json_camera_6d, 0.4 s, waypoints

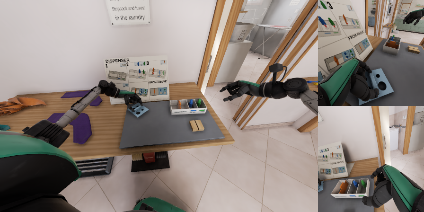R 330 -58 535, -73 41 55, 18 -66 73, 39, tips 15 10 125, 15 84 126, 6 44 74, -10 40 66, -22 39 59. L -139 6 671, 48 85 21, -68 51 -53, 33, tips 15 -14 124, 15 -79 126, 6 -44 68, -10 -40 60, -21 -40 54. Base. Head 21 38. Camera 489, -3 -74 -67
{"right": {"position": [0.330, -0.058, 0.535], "rotation": [-0.660, -0.631, -0.408, 0.181, -0.661, 0.728], "gripper": 0.039, "thumb": [0.015, 0.010, 0.125], "index": [0.015, 0.084, 0.126], "middle": [0.006, 0.044, 0.074], "ring": [-0.010, 0.040, 0.066], "little": [-0.022, 0.039, 0.059]}, "left": {"position": [-0.139, 0.006, 0.671], "rotation": [0.558, -0.113, -0.822, -0.676, 0.513, -0.529], "gripper": 0.033, "thumb": [0.015, -0.014, 0.124], "index": [0.015, -0.079, 0.126], "middle": [0.006, -0.044, 0.068], "ring": [-0.010, -0.040, 0.060], "little": [-0.021, -0.040, 0.054]}, "base": [0.000, 0.000, 0.000], "head": [0.365, 0.658]}

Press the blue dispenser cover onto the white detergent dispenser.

{"right": {"position": [0.330, -0.058, 0.535], "rotation": [-0.661, -0.630, -0.408, 0.181, -0.661, 0.728], "gripper": 0.039, "thumb": [0.015, 0.009, 0.125], "index": [0.015, 0.084, 0.126], "middle": [0.006, 0.044, 0.074], "ring": [-0.010, 0.040, 0.066], "little": [-0.021, 0.039, 0.059]}, "left": {"position": [-0.138, -0.005, 0.662], "rotation": [0.567, -0.120, -0.815, -0.663, 0.520, -0.539], "gripper": 0.018, "thumb": [0.016, -0.032, 0.121], "index": [0.017, -0.061, 0.123], "middle": [0.006, -0.044, 0.063], "ring": [-0.010, -0.041, 0.057], "little": [-0.022, -0.041, 0.051]}, "base": [0.000, 0.000, 0.000], "head": [0.364, 0.658]}
